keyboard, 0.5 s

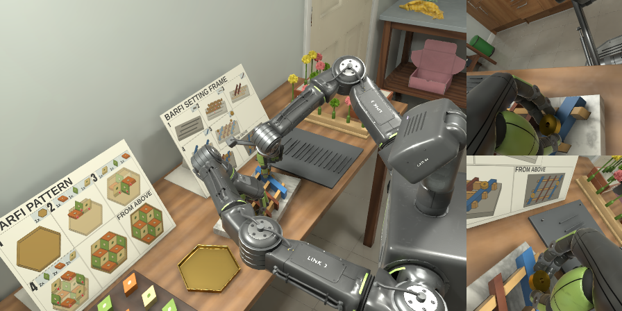R 45 863 1089, 0 100 0, 14 0 99, 19, tips 14 29 124, 24 64 125, 6 63 125, -10 42 56, -22 41 51. L -5 863 896, 2 100 1, -100 2 -7, 20, tips 17 -29 124, 24 -65 126, 6 -62 125, -10 -43 56, -22 -42 51. Base. Camera 932, -4 59 81, 100 7 0

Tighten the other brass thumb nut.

R> d1 r1 w1 q44 z19 thumb -1 -13 1 index 1 10 1 middle 0 14 0 ring 1 -2 5 little 0 -1 3 L> r1 s2 q44 z17 thumb 0 13 0 index 0 -11 0 middle 0 -11 1 ring 0 2 4 little 0 2 5
